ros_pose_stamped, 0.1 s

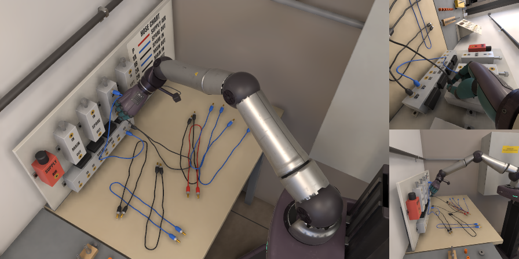R 724 -263 195, 63 -8 -77, 13 99 1, 0, tips 22 39 124, 15 60 126, 7 45 62, -10 44 56, -22 42 51. Base. Camera 245 507 1280, 16 -57 -80, -96 -27 0
pose: {position: {x: 0.7236, y: -0.2627, z: 0.1952}, orientation: {x: 0.064, y: 0.939, z: -0.019, w: 0.339}}
gripper: {position: 0.0000}
thumb: {thumb_x: 0.0219, thumb_y: 0.0390, thumb_z: 0.1236}
index: {index_x: 0.0154, index_y: 0.0603, index_z: 0.1262}
middle: {middle_x: 0.0066, middle_y: 0.0449, middle_z: 0.0622}
ring: {ring_x: -0.0098, ring_y: 0.0435, ring_z: 0.0556}
little: {little_x: -0.0221, little_y: 0.0419, little_z: 0.0508}
base: {forward: 0.0000, left: 0.0000, turn_left: 0.000}

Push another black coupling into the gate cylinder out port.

pose: {position: {x: 0.7247, y: -0.2645, z: 0.1967}, orientation: {x: 0.058, y: 0.930, z: -0.022, w: 0.361}}
thumb: {thumb_x: 0.0209, thumb_y: 0.0540, thumb_z: 0.1176}
index: {index_x: 0.0184, index_y: 0.0413, index_z: 0.1192}
middle: {middle_x: 0.0066, middle_y: 0.0450, middle_z: 0.0623}
ring: {ring_x: -0.0099, ring_y: 0.0437, ring_z: 0.0554}
little: {little_x: -0.0219, little_y: 0.0418, little_z: 0.0509}
base: {forward: 0.0001, left: -0.0001, turn_left: 0.000}
